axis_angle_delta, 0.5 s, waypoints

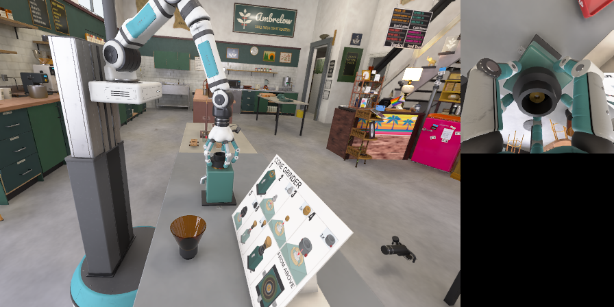R 498 -164 189, 0 -1 -100, -19 -98 1, 94, tips 0 -55 146, 52 -17 147, 32 44 146, -32 44 146, -52 -17 147. Base. Camera 497 -1013 521, 5 94 -33, 100 -3 6

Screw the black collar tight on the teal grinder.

position: 0.0 0.1 -0.1; rotation: 0.00 0.00 1.00 59.9; gripper: 9.4; thumb: 0.0 0.0 0.0; index: 0.1 0.0 0.0; middle: 0.0 0.0 0.0; ring: 0.0 0.0 0.0; little: -0.1 0.0 0.0
base: 0.0 0.0 0.0
